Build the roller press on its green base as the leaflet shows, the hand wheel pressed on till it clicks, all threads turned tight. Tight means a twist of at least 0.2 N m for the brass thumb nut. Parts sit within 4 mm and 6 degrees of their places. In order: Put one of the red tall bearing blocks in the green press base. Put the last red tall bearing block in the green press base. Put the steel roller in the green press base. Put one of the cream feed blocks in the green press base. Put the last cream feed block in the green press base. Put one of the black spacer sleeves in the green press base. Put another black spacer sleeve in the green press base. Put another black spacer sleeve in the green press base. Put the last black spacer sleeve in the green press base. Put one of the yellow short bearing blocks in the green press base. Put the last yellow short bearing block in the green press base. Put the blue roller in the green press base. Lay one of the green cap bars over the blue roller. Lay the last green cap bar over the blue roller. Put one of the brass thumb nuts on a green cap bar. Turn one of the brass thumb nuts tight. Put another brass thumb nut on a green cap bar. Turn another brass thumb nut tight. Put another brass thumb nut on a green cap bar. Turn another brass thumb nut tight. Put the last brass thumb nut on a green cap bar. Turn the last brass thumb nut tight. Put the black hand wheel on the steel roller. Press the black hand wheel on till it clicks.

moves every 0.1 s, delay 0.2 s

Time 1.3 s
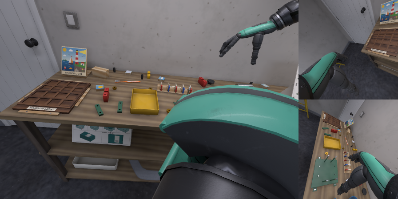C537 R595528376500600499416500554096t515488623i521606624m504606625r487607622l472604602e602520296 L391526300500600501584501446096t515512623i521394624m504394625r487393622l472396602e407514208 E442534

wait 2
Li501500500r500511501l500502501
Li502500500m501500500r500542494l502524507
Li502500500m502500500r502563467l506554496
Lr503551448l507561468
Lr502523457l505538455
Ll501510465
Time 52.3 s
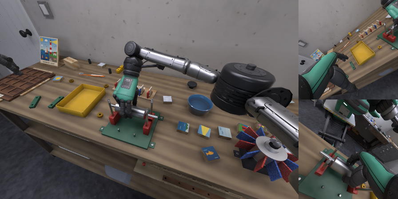C542 R486587334501600500469501405036t516522624i524573626m506573626r490543556l478542551e553536306 L388547329500600500468500405096t515512623i523394624m506394625r490460566l479461560e374529229 E493536

R500510500500499500500
R500508499
R500506499t503543481
R501505499
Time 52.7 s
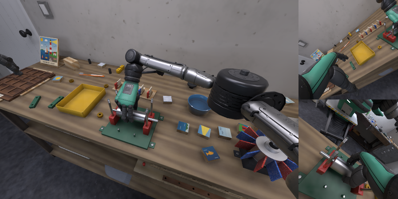C542 R486592334501600499470500404036t516522624i524573626m506573626r490543556l478542551e552539306 L388547329500600500468500405096t515512623i523394624m506394625r490460566l479461560e374529229 E493536

R500502500
hold
hold
hold
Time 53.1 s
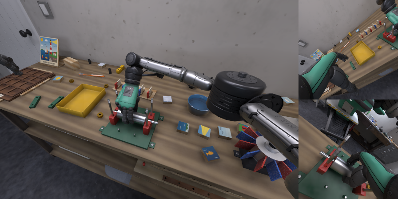C542 R486595334501600499470500405036t515522624i523573625m506573625r490543556l478542551e552540306 L388547329500600500468500405096t515512623i523394624m506394625r490460566l479461560e374529229 E493536

R500500500t501523494i499487497m500488496
Rt499500500i500499500m500499500
Rt500499500i500501500m500501500
Rt500499500i500502500m500502500
Rt500499500i500502500m500502500
Rt500498500i500502500m500502500
Rt500492500i500507500m500507500r500498503l500499503
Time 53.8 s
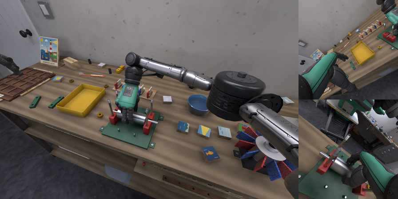C542 R486595334501600500470500405041t515519625i524575626m506574626r490543556l478542551e551540306 L388547329500600500468500405096t515512623i523394624m506394625r490460566l479461560e374530230 E493536

Rt500491500i500509500m500509500r500497504
Rt500494500i500506500m500506500r500498506l500498506
Ri500501500m500501500
Rl500500503
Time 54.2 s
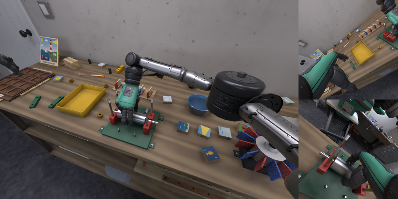C542 R486595334501600500470500404054t515513625i524582626m506581626r490541559l478541553e551540306 L388547329500600500468500405096t515512623i523394624m506394625r490460566l479461560e374529229 E493536

Rr500500502l501500502
Rr500500502
Rr500500502
Rr500500502l500500501
hold
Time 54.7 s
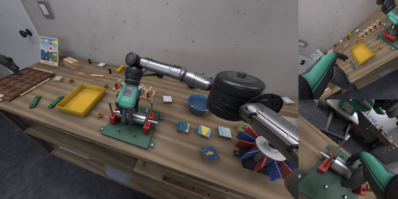C542 R486595334501600500470500404058t515510625i524583626m506583626r490540565l479539558e551540306 L388547329500600500468500405096t515512623i523394624m506394625r490460566l479461560e374529229 E493536

R501494499
R501485499
R500472500e503485502
R500460500e502480502
R505450501501503500500e510477502
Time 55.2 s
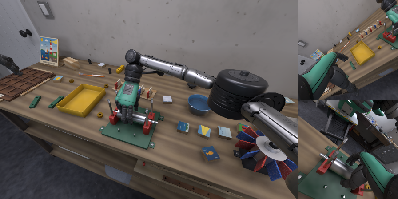C542 R486592334501600500470500404058t515510625i524583626m506583626r490540566l479539559e552539306 L388547329500600500468500405096t515512623i523394624m506394625r490460566l479461560e374529229 E493536

R513445502501509501500e523477501
R527451504502518501500
R541464505503527501500
R551477507504532501500
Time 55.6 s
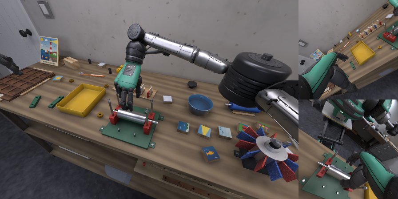C542 R489570335500600501462501407058t515510625i524583626m506583626r490540566l479539559e557530307 L388547329500600500468500405096t515512623i523394624m506394625r490460566l479461560e374529229 E493536

R554483507504534502500e572495479
R552484507504535502500e566494473
R551485506504535502500e560495468
R551484507504535502500e554495464
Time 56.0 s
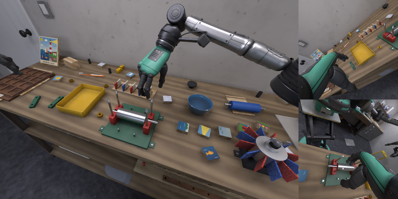C542 R509561338500600507425505434058t515510625i524583626m506583626r490540566l479539559e583527302 L388547329500600500468500405096t515512623i523394624m506394625r490460566l479461560e374529229 E493536

R552485507504535502500
R552485507504534502500
R552485508504534501500
R552484508504535501500
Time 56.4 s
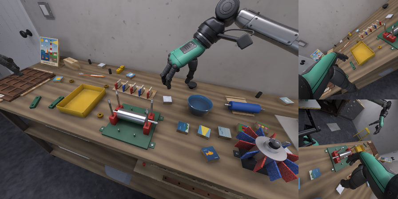C542 R530555341502599513403505478058t515510625i524583626m506583626r490540566l479539559e607526287 L388547329500600500468500405096t515512623i523394624m506394625r490460566l479461560e374530230 E493536

R551484507504535501500
R551485507504534501500
R551485507504534501500
R550485508504535500500
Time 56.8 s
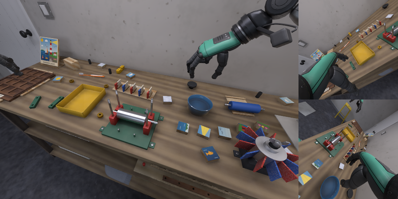C542 R552549344507598517404503527058t515510625i524583626m506583626r490540566l479539559e620525271 L388547329500600500468500405096t515512623i523394624m506394625r490460566l479461560e374530230 E493536

R550485508502535497500
R550485508501534496500
R550485509500534495500
R550485509500535495500
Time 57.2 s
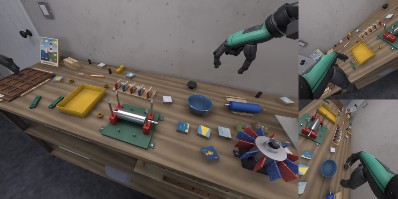C542 R573543348517597515428502570058t515510625i524583626m506583626r490540566l479539559e625525259 L388547329500600500468500405096t515512623i523394624m506394625r490460566l479461560e374530230 E493536

R550485510500535494500
R550485510500535494500
R550485510499535494500e494491512 Le499500500
R550485510499535495500
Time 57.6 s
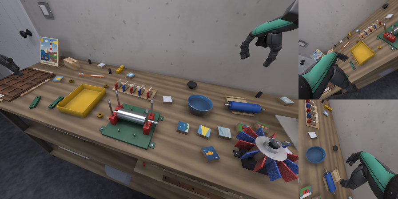C542 R595537351528596504470504595058t515510625i524583626m506583626r490540566l479539559e626525258 L388547329500600500468500405096t515512623i523394624m506394625r490460566l479461560e374530230 E493536

R551484510500535494500
R550486510499534494500
R550486510499534494500
R550486510499534494500
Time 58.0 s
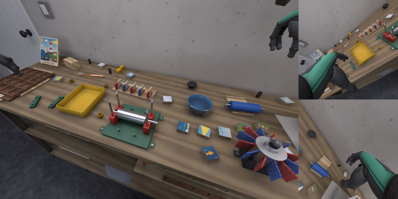C542 R613531354532594491514505599058t515510625i524583626m506583626r490540566l479539559e623521264 L388547329500600500468500405096t515512623i523394624m506394625r490460566l479461560e374529229 E493536

R550486510500534494500
R542488508500529495500
R531492506499521496500e481486519
R518495504499513497500
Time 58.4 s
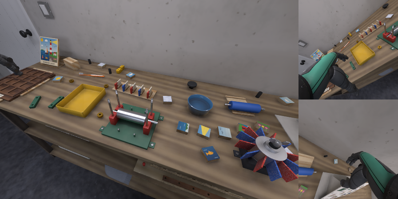C542 R634525357530592475559502581058t515510625i524583626m506583626r490540566l479539559e617517274 L388547329500600500468500405096t515512623i523394624m506394625r490460566l479461560e374529229 E493536

hold
hold
R499500500
hold
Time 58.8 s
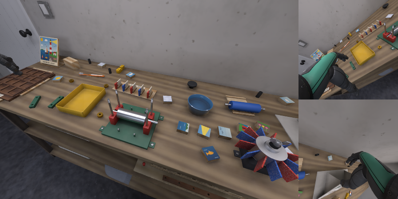C542 R643522358527591468575500566058t515510625i524583626m506583626r490540566l479540559e611513280 L388547329500600500468500405096t515512623i523394624m506394625r490460566l479461560e374529229 E493536

hold
hold
R499501500
hold
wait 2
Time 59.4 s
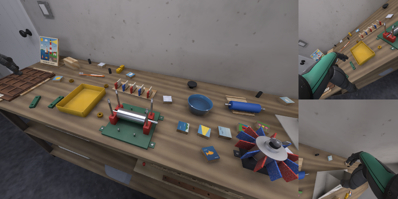C542 R643522359528591468575500566058t515510625i524583626m506583626r490540566l479540559e611513280 L388547329500600500468500405096t515512623i523394624m506394625r490460566l479461560e374529229 E493536

B500502496
B499508485
R500499500 B499516469
B499524453
B499529441
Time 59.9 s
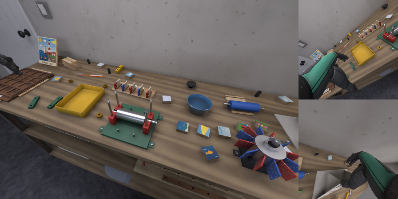C542 R643523359528591468575500566058t515510625i524583626m506583626r490540566l479540559e610513280 L388546329500600500468500405096t515512623i523394624m506394625r490460566l479461560e374529229 E493536

B499534432
B500536427
B500536426
B500534431
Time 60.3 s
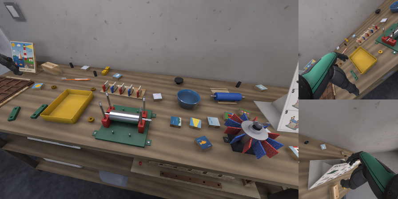C542 R643522359528591468575500566058t515510625i524583626m506583626r490540566l479540559e611513280 L388547329500600500468500405096t515512623i523394624m506394625r490460566l479461560e374529230 E493536

B499530439
B499524451
B499516465
B500508482
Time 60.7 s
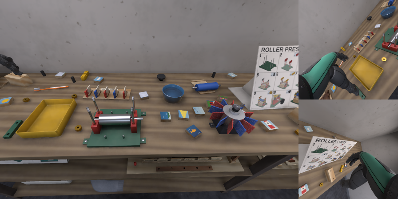C542 R643522359528591468575500566058t515510625i524583626m506583626r490540566l479540559e611513280 L388547329500600500468500405096t515512623i523394624m506394625r490460566l479461560e374529230 E493536

hold
hold
hold
hold
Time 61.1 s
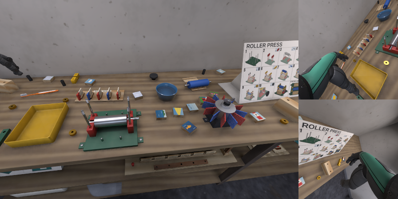C542 R643522359528591469575500566058t515510625i524583626m506583626r490540566l479540559e611513280 L388547329500600500468500405096t515512623i523394624m506394625r490460566l479461560e374529230 E493536

hold
hold
hold
hold
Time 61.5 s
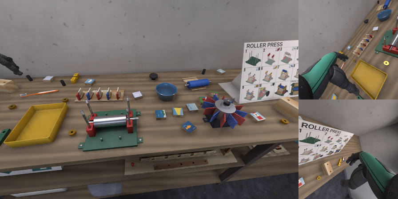C542 R643522359528591468575500566058t515510625i524583626m506583626r490540566l479540559e611513280 L388547329500600500468500405096t515512623i523394624m506394625r490460566l479461560e374529230 E493536

R506510498502502501500t500496500i500504500m500505500
R513521495504505502500i500505500
R522537492507508504500t500496500
R529548490510510505500
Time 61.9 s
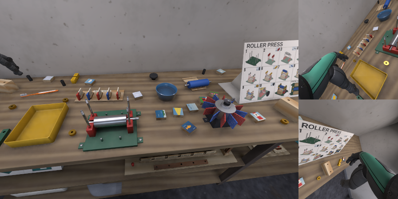C542 R643522359528591469575500566058t515510625i524583626m506583626r490540566l479540559e611513279 L388547329500600500468500405096t515512623i523394624m506394625r490460566l479461560e374529229 E493536

R533555488511512506500
R534557488511513507500
R533557488512513507500
R533557488512513506500
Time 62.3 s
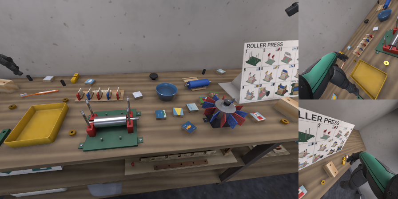C542 R654542355517596477584498555067t515506625i524588626m506587626r490540566l479539559e619522271 L388547329500600500468500405096t515512623i523394624m506394625r490460566l479461560e374529229 E493536

R532555488511512506500
R530552489510511506500
R524540491509509504500
R516527494506506503500
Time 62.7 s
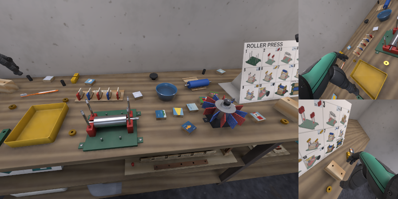C542 R667566351505599491592499538067t515506625i524588626m506587626r490540566l479540559e624529262 L388547329500600500468500405096t515512623i523394624m506394625r490460566l479461560e374529229 E493536

R507513497503503501500
R502504499
hold
hold
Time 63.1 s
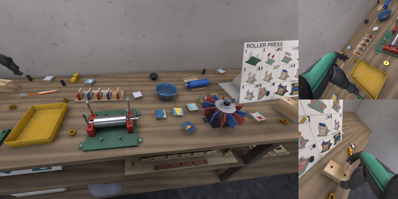C542 R674579349500600499596501529067t515506625i524588626m506587626r490540566l479540559e626531259 L388547329500600500468500405096t515512623i523394624m506394625r490460566l479461560e374529229 E493536

hold
hold
R500499500
hold
R501499500
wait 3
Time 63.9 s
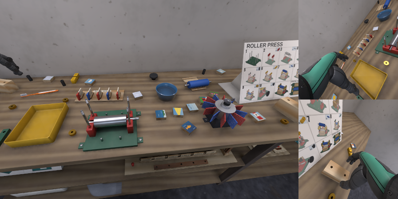C542 R674579349500600500596500529067t515506625i524588626m506587626r490540566l479540559e626531259 L388547329500600500468500405096t515512623i523394624m506394625r490460566l479461560e374529229 E493536

R499508504
R498516507
R498523508
R499525507e496502507
R500523504
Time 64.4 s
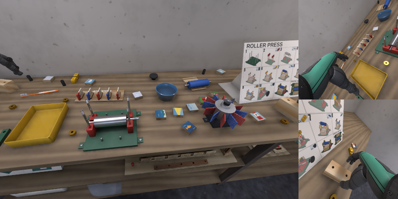C542 R674582350500600500596500529067t515506625i524588626m506587626r490540566l479540559e625531260 L388547329500600500468500405096t515512623i523394624m506394625r490460566l479461560e374529230 E493536

R500518502
R500511499
hold
hold
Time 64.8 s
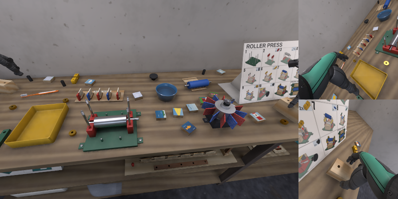C542 R674592352500600500596500529067t515506625i524588626m506587626r490540566l479540559e624533263 L388547329500600500468500405096t515512623i523394624m506394625r490460566l479461560e374529229 E493536

R500500500
Rt500502500i500499500m500497500
Rt500507500i500493500m500492500
Rt500511500i500490500m500488500
Rt500511500i500489500m500487500
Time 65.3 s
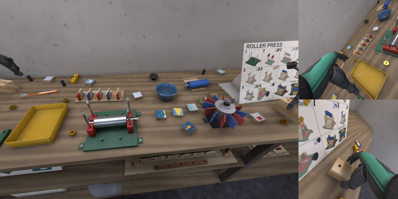C542 R674593352500600500596500529065t515507625i524587626m506586626r490540566l479540559e624533263 L388547329500600500468500405096t515512623i523394624m506394625r490460566l479461560e374529229 E493536

Rt500510500i500488500m500487500
Rt500499500i500498500m500498499
Rt500510498i500498499m500496497r500500499l500500499
Rt501522496i499494498m500492496r500500497l500500497
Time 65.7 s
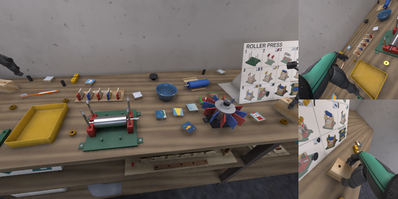C542 R674593352500600500596500529046t515514625i524575626m506575627r490540566l479540559e624533263 L388547329500600500468500405096t515512623i523394624m506394625r490460566l479461560e374529229 E493536

Rt502528494i499490498m500488496l501500497
Rt502525495i499489498r500500497
Rt502527494i499486498m500485496r500500497l501501498
Rl500500498
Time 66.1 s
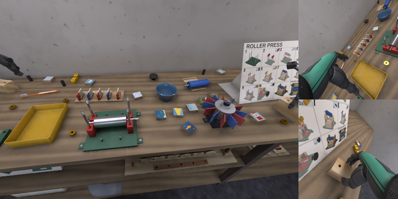C542 R674593352500600500596500529045t515516624i524576625m506576625r490540563l479540556e624533263 L388547329500600500468500405096t515512623i523394624m506394625r490460566l479461560e374529229 E493536

Rr500500497l500500498
Rl500500498
Ri498488497r500501497l500501498
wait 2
Rr499501498l500501499
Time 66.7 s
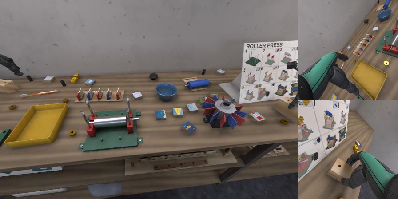C542 R674593352500600500596500529044t515516625i524575625m507575625r491541558l479540553e624533263 L388547329500600500468500405096t515512623i523394624m506394625r490460566l479461560e374529229 E493536

R500497500
R499489500
R498479499
R491469498500498500500
R482463496500496500500
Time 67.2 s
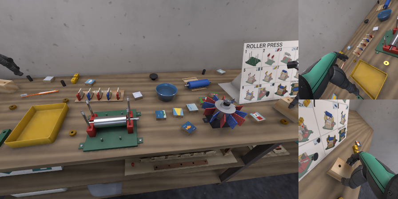C542 R674592352500600500596500529044t515516625i523575625m506575625r490542556l478542552e624533263 L388547329500600500468500405096t515512623i523394624m506394625r490460566l479461560e374529229 E493536

R468459494500493500500
R457457491500492500500
R451455491500491500500
R450455491500490501500
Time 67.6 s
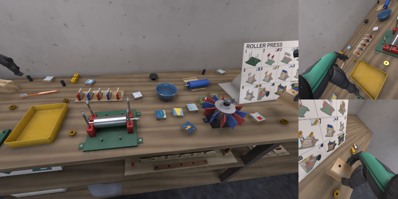C542 R666578351500600500594500534044t515516625i523575625m506575625r490542556l478542551e626530257 L388547329500600500468500405096t515512623i523394624m506394625r490460566l479461560e374529229 E493536

R450456491499490501500
R451456490499490501500
R451456490499490501500
R450456491500490501500
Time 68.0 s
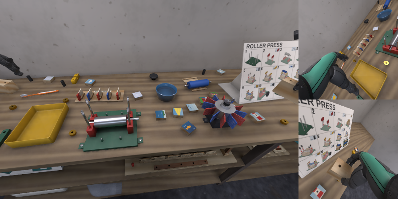C542 R647560347501600500589499546044t515516625i523575625m506575625r490542556l478542551e628528251 L388547329500600500468500405096t515512623i523394624m506394625r490460566l479461560e374529229 E493536

R449457491500490500500
R447460490499490500500
R444465490499489501500
R441472490499488501500e494491516 Le499500500
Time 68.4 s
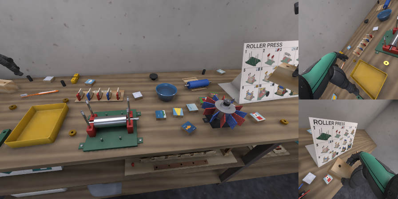C542 R629544344500600501582499557044t515516625i523575625m506575625r490542556l478542551e628527252 L388547329500600500468500405096t515512623i523394624m506394625r490460566l479461560e374529229 E493536

R438480489499488501500e493491516
R435487488500487500500e493492517
R434494488499487500500e492493519
R433497488499487501500e489491522
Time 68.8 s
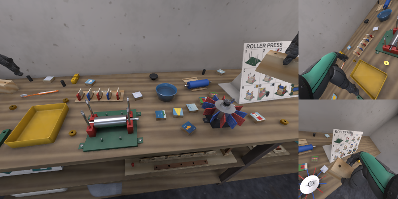C542 R603530339501600500571499570044t515516625i523575625m506575625r490542556l478542551e626523258 L388547329500600500468500405096t515512623i523394624m506394625r490460566l479461560e374529229 E493536

R433499488499487501500e487489524
R433500488500487501500e484491528
R433499488500487501500e480487529
R433500488499487501500e478478526
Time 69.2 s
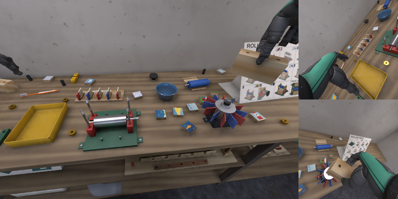C542 R577528333501600500558499582044t515516625i523575625m506575625r490542556l478542551e622520266 L388547329500600500468500405096t515512623i523394624m506394625r490460566l479461560e374529229 E493536

R433499488499487501500e476470522
R433498488500487501500e474463517
R434500487500487501500e470465517
R435499487500487500500e465467518
